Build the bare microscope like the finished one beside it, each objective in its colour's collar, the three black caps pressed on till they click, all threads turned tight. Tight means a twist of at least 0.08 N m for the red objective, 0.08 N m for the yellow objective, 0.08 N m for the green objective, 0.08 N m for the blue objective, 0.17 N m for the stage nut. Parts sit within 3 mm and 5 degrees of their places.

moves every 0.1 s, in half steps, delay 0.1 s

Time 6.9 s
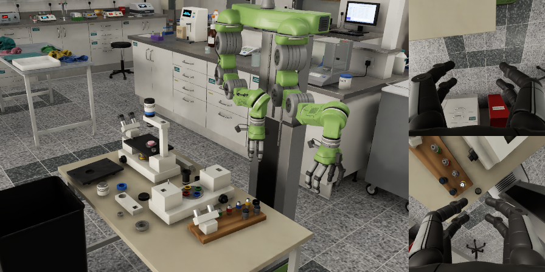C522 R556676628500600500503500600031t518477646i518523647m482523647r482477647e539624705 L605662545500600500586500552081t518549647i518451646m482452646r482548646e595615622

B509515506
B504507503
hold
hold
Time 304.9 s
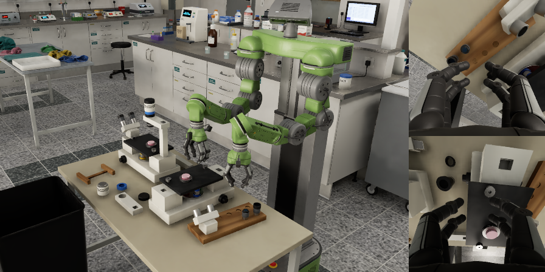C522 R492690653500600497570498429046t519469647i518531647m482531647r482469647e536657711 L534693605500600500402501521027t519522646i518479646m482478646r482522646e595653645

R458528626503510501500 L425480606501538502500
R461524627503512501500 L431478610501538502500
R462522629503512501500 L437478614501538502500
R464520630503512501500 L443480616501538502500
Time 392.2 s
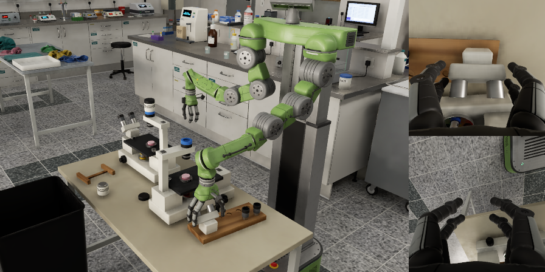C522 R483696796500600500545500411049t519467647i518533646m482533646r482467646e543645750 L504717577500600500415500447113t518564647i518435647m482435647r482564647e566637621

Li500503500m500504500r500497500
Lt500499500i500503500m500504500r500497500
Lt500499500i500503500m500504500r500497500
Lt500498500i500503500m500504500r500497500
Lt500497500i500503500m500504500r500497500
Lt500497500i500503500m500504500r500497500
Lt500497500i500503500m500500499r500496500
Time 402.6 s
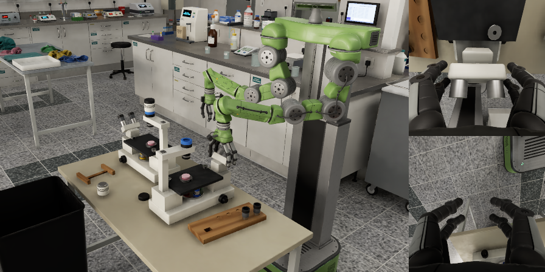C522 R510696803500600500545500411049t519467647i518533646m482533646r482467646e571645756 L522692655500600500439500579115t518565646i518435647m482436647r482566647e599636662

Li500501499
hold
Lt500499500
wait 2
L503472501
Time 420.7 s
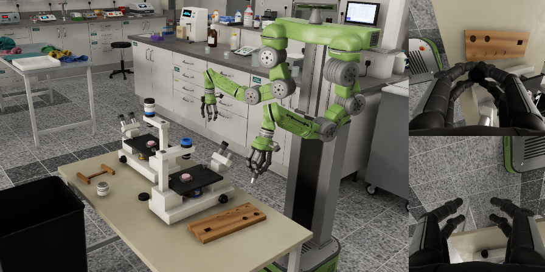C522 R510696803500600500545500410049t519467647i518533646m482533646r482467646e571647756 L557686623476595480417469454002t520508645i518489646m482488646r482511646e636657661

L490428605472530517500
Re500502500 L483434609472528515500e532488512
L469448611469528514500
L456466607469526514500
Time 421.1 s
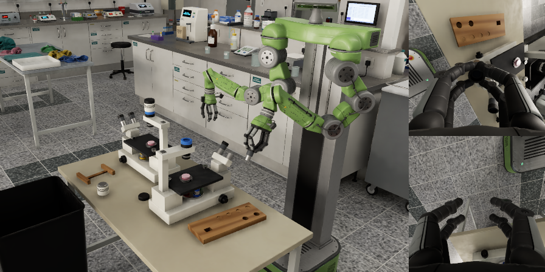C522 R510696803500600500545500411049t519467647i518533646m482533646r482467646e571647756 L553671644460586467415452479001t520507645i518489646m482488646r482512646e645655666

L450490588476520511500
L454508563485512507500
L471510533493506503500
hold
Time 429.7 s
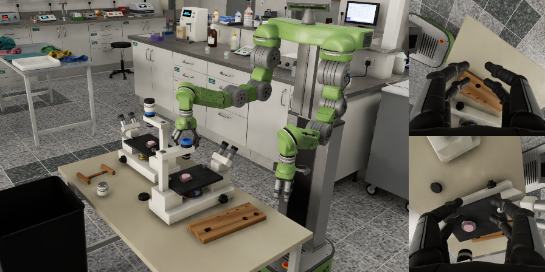C522 R479677654500600500595500530049t519467647i518533646m482533646r482467646e538633704 L577696582500600500462500407027t518521646i518478646m482478646r482522647e624653642

B551493500
B554493500
B556492500
B558491501
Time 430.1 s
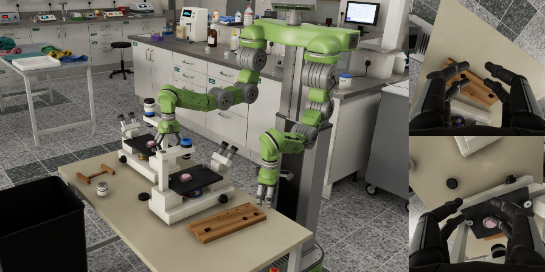C522 R461678643500600500595500530049t519467647i518533646m482533646r482467646e520633694 L558696571500600500462500407027t518521646i518478646m482478646r482522647e606653632

B559492501
B558492500
B555492500
B552492500
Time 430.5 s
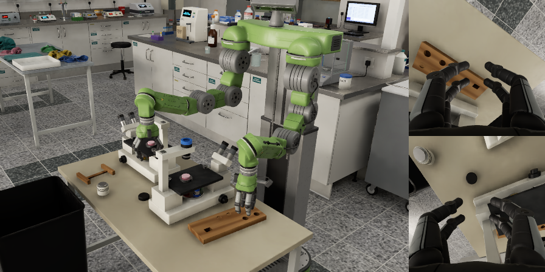C522 R439678631500600500595500530049t519467647i518533646m482533646r482467646e499633682 L537696559500600500462500407027t518521646i518478646m482478646r482522647e585653620

B548493500
B544494500
B539495500
B532496500
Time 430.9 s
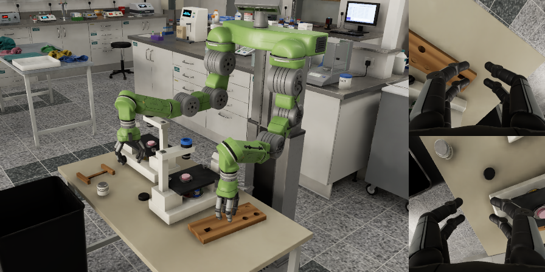C522 R422678621500600500595500530049t519467647i518533646m482533646r482467646e481633672 L520696549500600500462500407027t518521646i518478646m482478646r482522647e567653610

B525497500
B517498500
B510498500
hold
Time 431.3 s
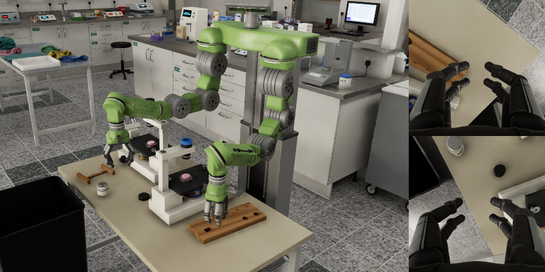C522 R414678616500600500595500530049t519467647i518533646m482533646r482467646e472633666 L512696544500600500462500407027t518521646i518478646m482478646r482522647e558653605

hold
hold
hold
hold
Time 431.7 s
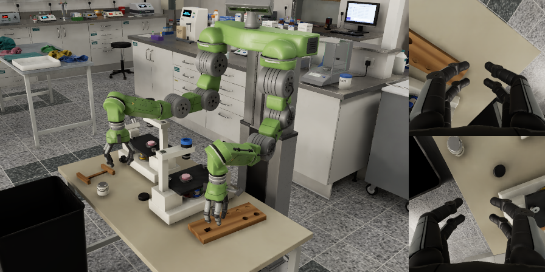C522 R414677617500600500595500530049t519467647i518533646m482533646r482467646e471633666 L512696545500600500462500407027t518521646i518478646m482478646r482522647e557653604

R512526512500498500500
R528554529500496500500
R544580544500494500500
R549590550500494500500
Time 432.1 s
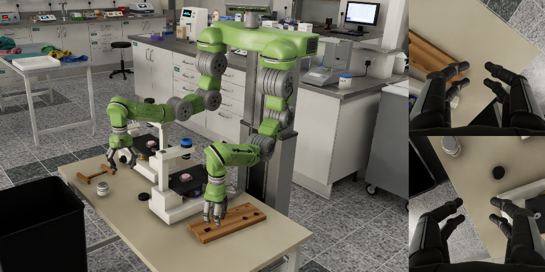C522 R416683619500600500595500531049t519467647i518533646m482533646r482467646e474637668 L511696544500600500462500407027t518521646i518478646m482478646r482522647e557653604

R551600554500492500500
R548602553500492500500
R544602555500492500500
R540598555500492500500
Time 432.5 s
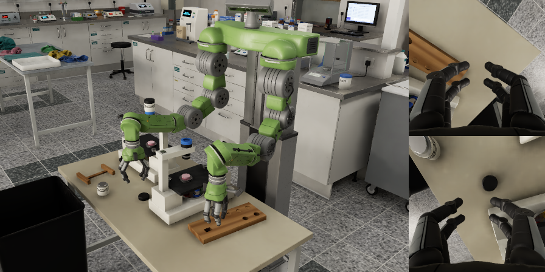C522 R427705630500600500593500537049t519467647i518533646m482533646r482467646e485650679 L512696545500600500462500407027t518521646i518478646m482478646r482522647e557653604

R532582551500494500500
R523562542500496500500
R511534524
hold
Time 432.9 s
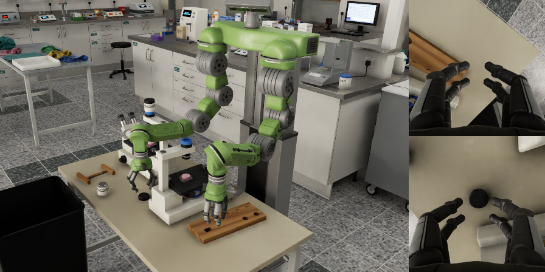C522 R433721640500600500591500541049t519467647i518533646m482533646r482467646e493658687 L512696545500600500462500407027t518521646i518478646m482478646r482522647e557653604

hold
R501498502
R501502502
R503520503
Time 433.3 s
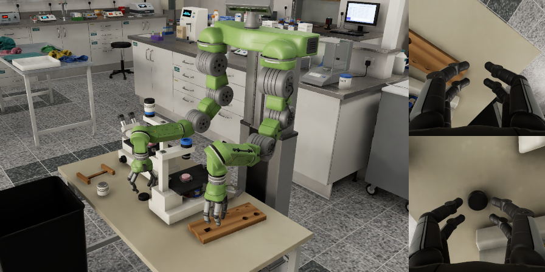C522 R433722640500600500591500541049t519467647i518533646m482533646r482467646e494659687 L512696544500600500462500407027t518521646i518478646m482478646r482522647e557653604

R503540501
R503552501
R501548502
R501530502
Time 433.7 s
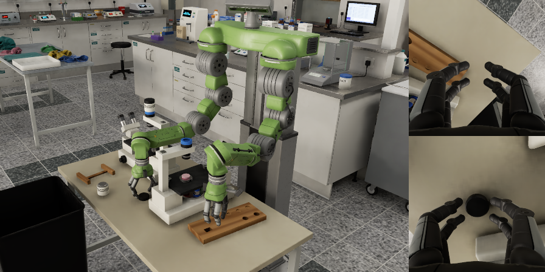C522 R433730640500600500591500541049t519467647i518533646m482533646r482467646e494661687 L512696544500600500462500407027t518521646i518478646m482478646r482522647e557653604

R501510502
hold
Rt500503500i500498500m500498500r500502500
Rt500505500i500495500m500495500r500505500
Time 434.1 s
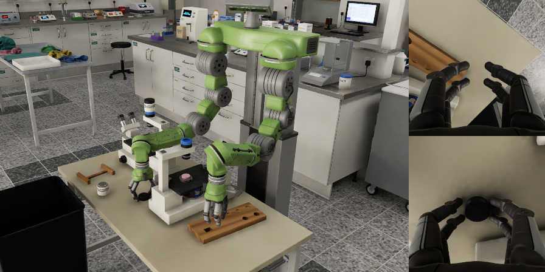C522 R433733640500600500591500541049t519467647i518533646m482533646r482467646e494662687 L512696544500600500462500407027t518521646i518478646m482478646r482522647e557653604

Rt500505500
Rt500505500i500495500m500495500r500505500
Rt500505500i500495500m500495500r500504500
Rt500505500i500495500m500495500r500504500
Rt500506498i500492498m500492498r500507498
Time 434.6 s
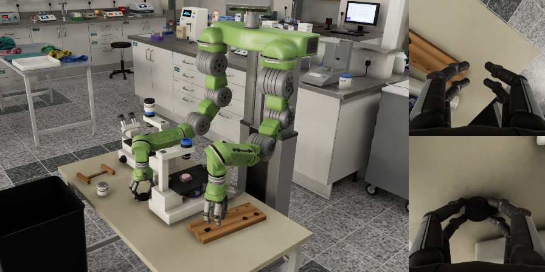C522 R433733640500600500591500541037t519474647i518527647m482527647r482473647e494662687 L512696544500600500462500407027t518521646i518478646m482478646r482522647e557653604

Rt500518493i500474490m500474490r500526490
Rt500530486i500459479m500459479r500541479
Rt499532484i500455475m500455475r500544475
Rt499531485m500457477
Rr500543476
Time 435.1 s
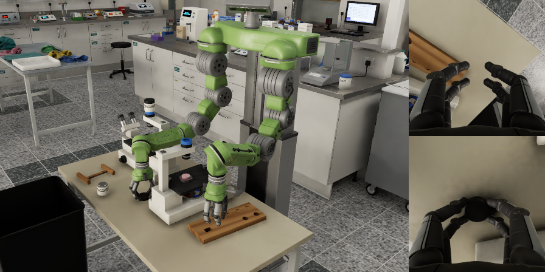C522 R433733640500600500591500541031t520478645i518524646m482524645r482476645e494662687 L512696544500600500462500407027t518521646i518478646m482478646r482522647e557653604

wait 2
R501486502
R499470498
R492448486500504500500
R477434473500508500500
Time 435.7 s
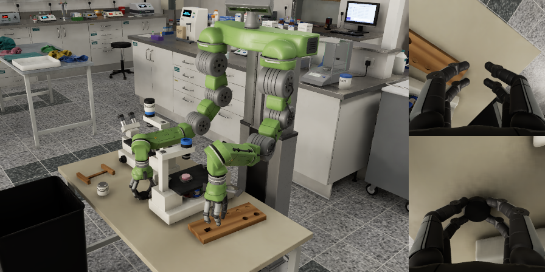C522 R433730640500600500591500541030t520478645i518524646m482524645r482476645e494661687 L512696544500600500462500407027t518521646i518478646m482478646r482522647e557653604

R446424463500514500500
R417426462500518500500
R391438477500520500500
R379458499500520500500
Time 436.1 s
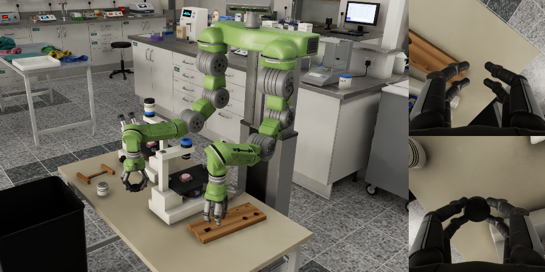C522 R423716633500600500595500532030t520478645i518524646m482524645r482476645e484655680 L512696544500600500462500407027t518521646i518478646m482478646r482522647e557653604

R375476523500520500500
R378488535501518502500
R396496538499514503500
R420498532
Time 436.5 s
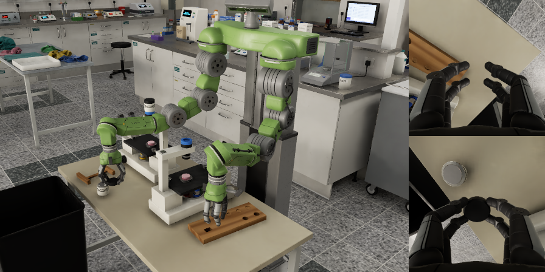C522 R398710636501600501598499519030t520478645i518524646m482524645r482476645e464646674 L511696544500600500462500407027t518521646i518478646m482478646r482522647e557653604

R456500520
hold
hold
Rt498529486i501456475m501458477r501543476
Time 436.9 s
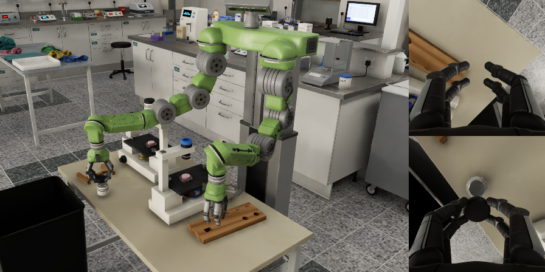C522 R386710640500600500599500516030t520478645i518524646m482524645r482476645e456642674 L511696545500600500462500407027t518521646i518478646m482478646r482522647e557653604

Ri501456475m501458477r501543476
Ri501456475m501458477r501543475
Ri501456475m501458477r501543475
R501502502i501456475m501458477r501543475
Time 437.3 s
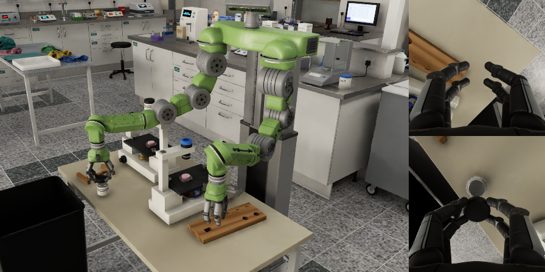C522 R386710640500600500599500516030t520478645i518524646m482524645r482476645e456642674 L512696545500600500462500407027t518521646i518478646m482478646r482522647e557653604

Ri502456475m502458477r502543476
R503498501i502456475m502458477r502543476
Ri502456475m502458477r502543475
Ri502456475m502458477r502544475
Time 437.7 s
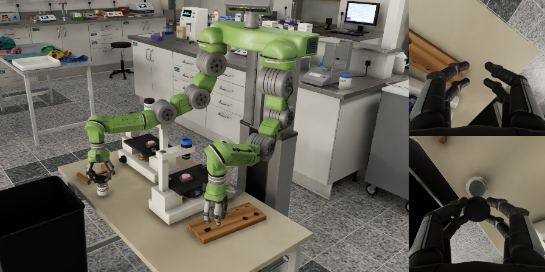C522 R386710640500600500599500516030t520478645i518524646m482524645r482476645e456642674 L512696545500600500462500407027t518521646i518478646m482478646r482522647e557653604

R500504509i502456475m502458477r502544475
R497512523i502456475m502458477r502543475
R497518537i502456475m502458477r502543475
R496518539i502456475m502458477r502543475
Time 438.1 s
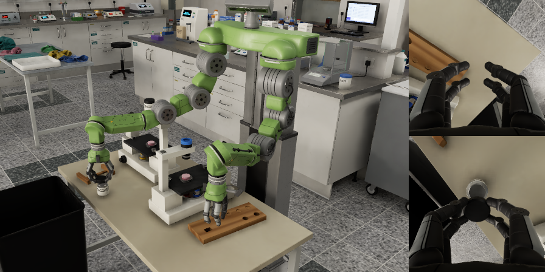C522 R386712643500600500599500516030t520478645i518524646m482524645r482476645e456643674 L512696544500600500462500407027t518521646i518478646m482478646r482522647e557653604

R497518532t497529486i502456475m502458477r502543475
R500518515i502456475m502458477r502544475
R502516504502500499500i502456475m502458477r502543475
R502512499i502456475m502458477r502543475
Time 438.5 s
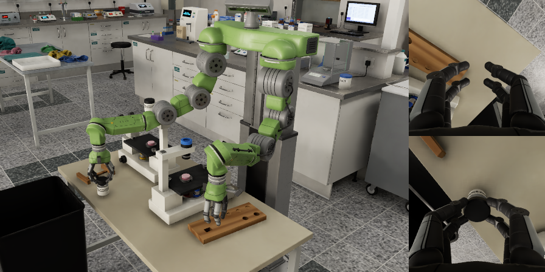C522 R385716648500600500599500516031t519477645i518524646m482524645r482476645e457645677 L512696545500600500462500407027t518521646i518478646m482478646r482522647e557653604

R502512499i502456475m502458477r502543475
R503514501i502456475m502458477r502543475
R503512503i502456475m502458477r502543475
R503508501i502456475m502458477r502543475
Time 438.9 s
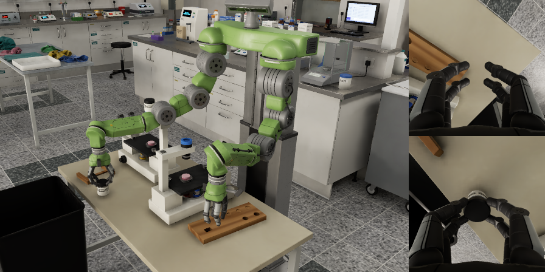C522 R385719647500600501599500516031t519477645i518524646m482524645r482476645e456645677 L512696544500600500462500407027t518521646i518478646m482478646r482522647e557653604

R501504502i502456475m502458477r502543475
Ri502456475m502458477r502543475
Ri502456475m502458477r502543476
Ri502456475m502458477r502543476
Ri502456475m502458478r502543476
R503502501t498536480i502449465m502450468r502551466
R503506501t498538479i502447462m502448465r502553463
R505514502t498538478i502447461m502448464r502553462
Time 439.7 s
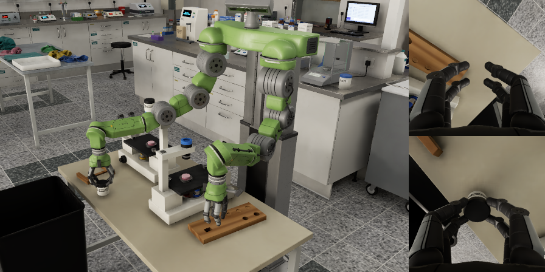C522 R385720648500600501599500516030t519478645i518524646m482524645r482476645e456645677 L512696545500600500462500407027t518521646i518478646m482478646r482522647e557653604

R508526503500500500500i502447462m502448465r502552463
R509536505i502447462m502448465r502552463
R511548504t499538477i500447463m500447464
R511552506
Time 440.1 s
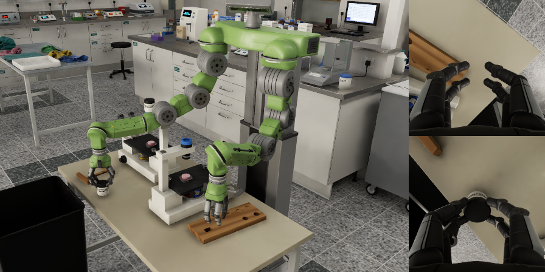C522 R385721648498600500599502516029t520479645i518524645m482524645r482477645e456646677 L512696545500600500462500407027t518521646i518478646m482478646r482522647e557653604

R511552506
hold
Rt497536479i500447464m500447465r500551465
hold
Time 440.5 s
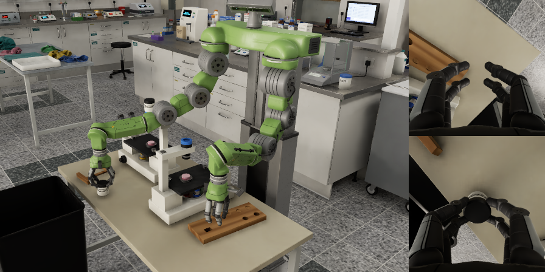C522 R385722647498600500599502516028t521480644i518524645m482524644r482477645e455645677 L513696545500600500462500407027t518521646i518478646m482478646r482522647e557653604

hold
R511552506
R512554508
R512556508
hold
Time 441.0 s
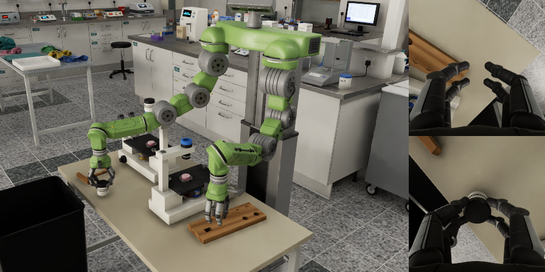C522 R385722647498600500599502516028t521480644i518524645m482524644r482477645e455645676 L513696545500600500462500407027t518521646i518478646m482478646r482522647e557653604

hold
R513532505
R513508505
R511484506
R511460504e512490503 Le500500500
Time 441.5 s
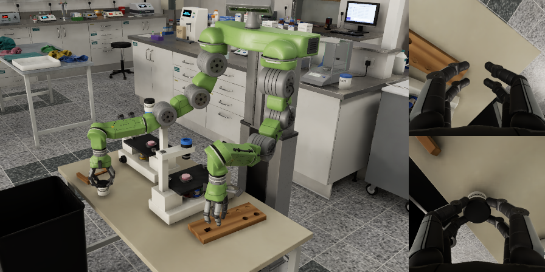C522 R386721648500600501599500516027t521480644i518523645m482524645r482477645e456646677 L511696544500600500462500407027t518521646i518478646m482478646r482522647e557654604

R515430493
R528414483
R546406466
R559398450
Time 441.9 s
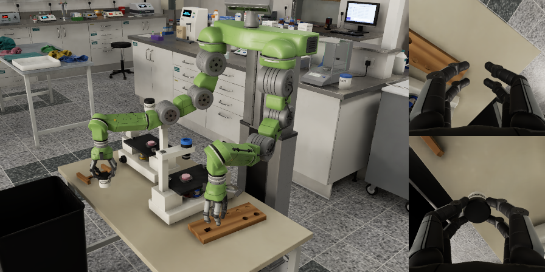C522 R390708646499600501599501516027t521480644i518523645m482524645r482477645e460645677 L512696545500600500462500407027t518521646i518478646m482478646r482522647e557653604

R569400438500502500500
R575406433
R583412430
R586416428499500498500
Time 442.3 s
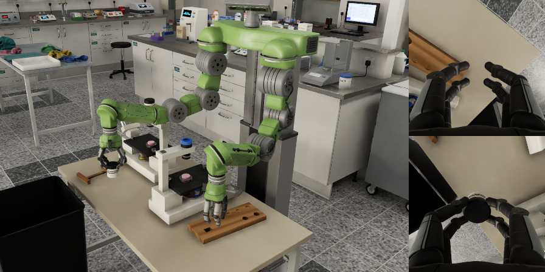C522 R404688633498600500599501515027t521480644i518523645m482524645r482477645e468641674 L511696544500600500462500407027t518521646i518478646m482478646r482522647e557653604

R586418428
R584420429
R573432439
R558446454499500498500
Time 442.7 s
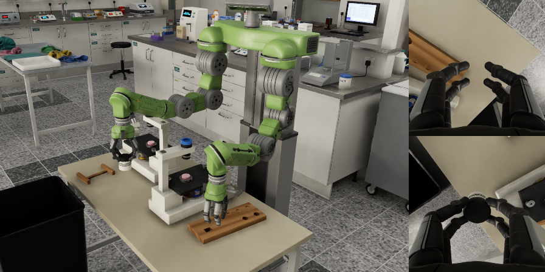C522 R421672619499600500599501515027t521480644i518523645m482524645r482477645e475634669 L512696544500600500462500407027t518521646i518478646m482478646r482522647e557653604

R533468476
hold
hold
R501498502
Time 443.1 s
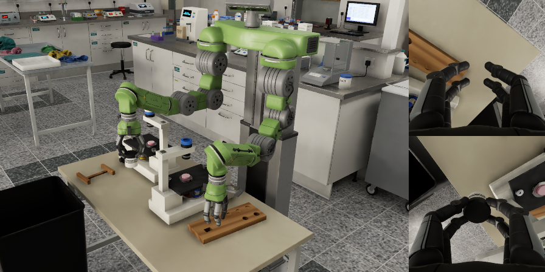C522 R426667614499600500599501515027t521480644i518523645m482524645r482477645e478630667 L512696544500600500462500407027t518521646i518478646m482478646r482522647e557653604

hold
R503494501 L503494501
R501482502e503466503 L503482501e499482498
R501466502e503448503 L501466502e499466498
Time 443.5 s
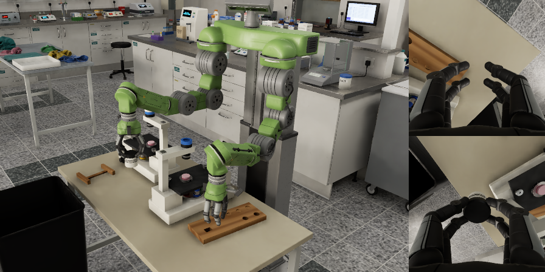C522 R426667614499600500599501515027t521480644i518523645m482524645r482477645e478629667 L512696544500600500462500407027t518521646i518478646m482478646r482522647e557653604

R502450504e501442502 L501452502e499450498
R502442504e499444498 L502444504e499444498
R501434502e497440497 L502436504e499440498
R501434502e497440497 L501436502e497444497
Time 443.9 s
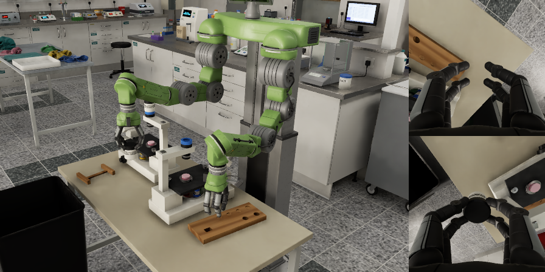C522 R426656614499600500599501515027t521480644i518523645m482524645r482477645e478618667 L512685544500600500462500407027t518521646i518478646m482478646r482522647e557644604

R503446501e499448498 L501446502e497450497
R501452502e499452498 L501452502e498452496
R502456504t497536480i500448463r500552463e499456498 L501456502e499454498
R502462504e500462500 L501462502e499460498
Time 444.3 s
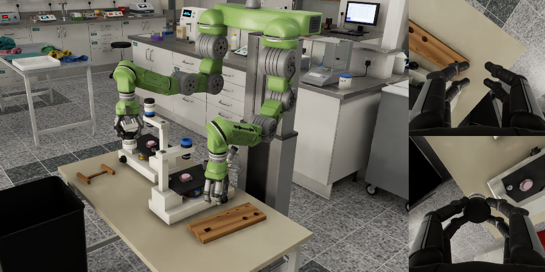C522 R426645614499600500599501515027t521480644i518523645m482524645r482477645e478607667 L512674544500600500462500407027t518521646i518478646m482478646r482522647e557633604

R502480504e500478500 L503478501e499476498
hold
L501498502
hold
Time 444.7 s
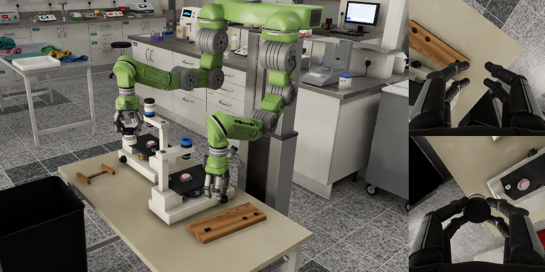C522 R426642614499600500599501515027t521480644i518523645m482524645r482477645e478602667 L512670544500600500462500407027t518521646i518478646m482478646r482522647e557628604

L501498502
R503496501
hold
B499499500
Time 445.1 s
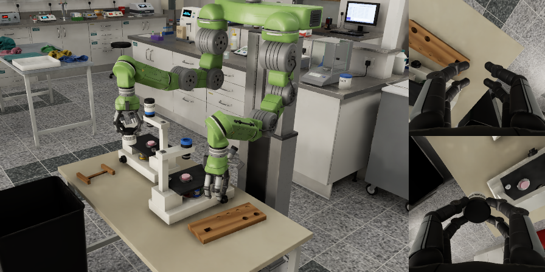C522 R426642614499600500599501515027t521480644i518523645m482524645r482477645e478602667 L512670544500600500462500407027t518521646i518478646m482478646r482522647e557628604

B498498500
B497497500
B496496500
B495495500
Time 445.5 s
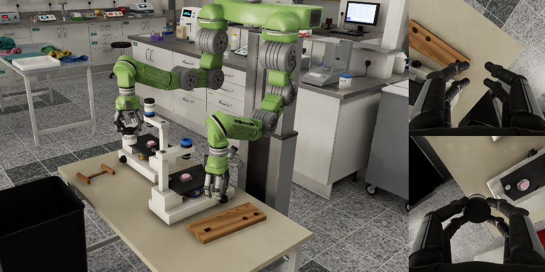C522 R427642615499600500599501515027t521480644i518523645m482524645r482477645e478602668 L512671545500600500462500407027t518521646i518478646m482478646r482522647e557628605

B495494500
B494493500
B493492500
B493492500
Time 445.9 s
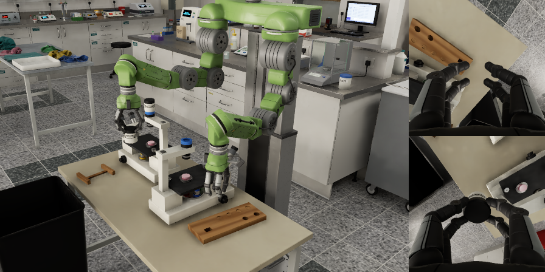C522 R427642618499600500599501515027t521480644i518523645m482524645r482477645e479602671 L512670549500600500462500407027t518521646i518478646m482478646r482522647e557628608

B493492500
B493492500
B493492500
B493493500
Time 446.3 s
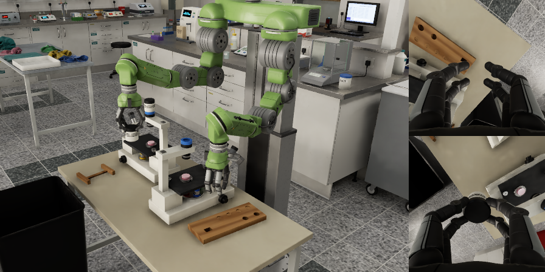C522 R427642623499600500599501515027t521480644i518523645m482524645r482477645e479602676 L512670554500600500462500407027t518521646i518478646m482478646r482522647e557628613

B493493500
B494494500
B496495500
B497496500
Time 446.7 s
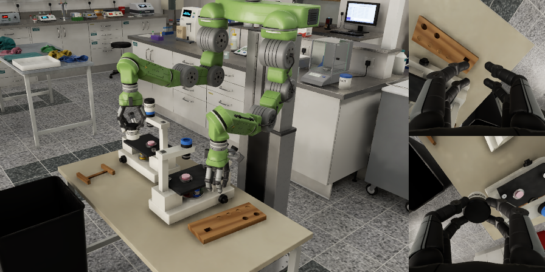C522 R427641627499600500599501515027t521480644i518523645m482524645r482477645e479602680 L513670557500600500462500407027t518521646i518478646m482478646r482522647e558628616

B497497500
B498498500
hold
B499499500
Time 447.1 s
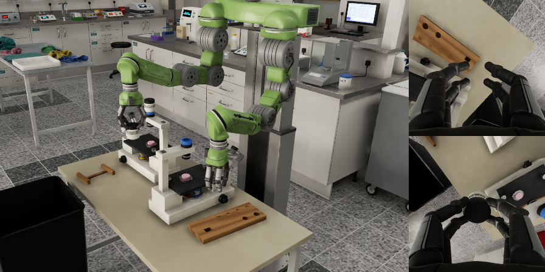C522 R427642628499600500599501515027t521480644i518523645m482524645r482477645e479602681 L513670559500600500462500407027t518521646i518478646m482478646r482522647e558628618

B498498500
B497497500
B497496500
B496495500
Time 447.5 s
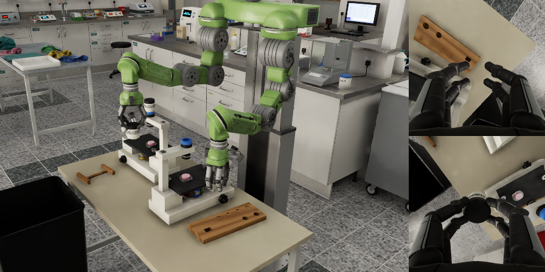C522 R428642629499600500599501515027t521480644i518523645m482524645r482477645e480602683 L513671560500600500462500407027t518521646i518478646m482478646r482522647e558628619

B494494500
B493493500
B493492500
B493492500
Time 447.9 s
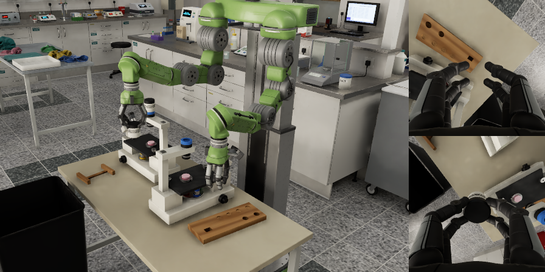C522 R428642633499600500599501515027t521480644i518523645m482524645r482477645e480602686 L513670563500600500462500407027t518521646i518478646m482478646r482522647e558628622

B493492500
B493492500
R501498502 B493492500
B493493500
